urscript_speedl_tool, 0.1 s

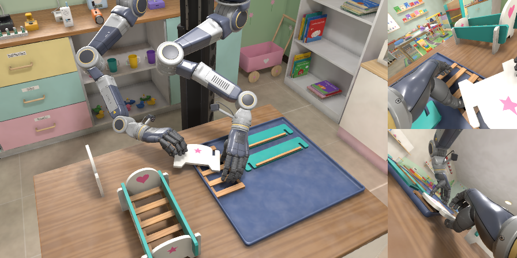R -56 780 801, 65 60 -47, 58 -79 -21, 35, tips 15 21 124, 21 71 125, 4 71 125, -12 72 121, -27 74 110. L 95 793 738, -31 93 -18, -1 18 98, 92, tips 15 7 124, 21 -100 125, 4 -101 125, -13 -101 122, -28 -99 105. Base. Camera 1609, -1 64 77, 100 1 0

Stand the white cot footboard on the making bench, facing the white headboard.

speedl(in_tool([0.004, 0.096, -0.034, 0.01, -0.35, -0.28]), a=5) # right
rq_move(165) # right
set_thumb([0.000, 0.000, 0.000]) # right
set_index([0.000, 0.000, 0.000]) # right
set_middle([0.000, 0.000, 0.000]) # right
set_ring([0.000, 0.000, 0.000]) # right
set_little([0.000, 0.000, 0.000]) # right
speedl(in_tool([0.000, 0.000, 0.000, 0.00, 0.00, 0.00]), a=5) # left
rq_move(11) # left
set_thumb([0.000, 0.000, 0.000]) # left
set_index([0.000, 0.000, 0.000]) # left
set_middle([0.000, 0.000, 0.000]) # left
set_ring([0.000, 0.000, 0.000]) # left
set_little([0.000, 0.000, 0.000]) # left
set_base([0.000, 0.000, 0.00])
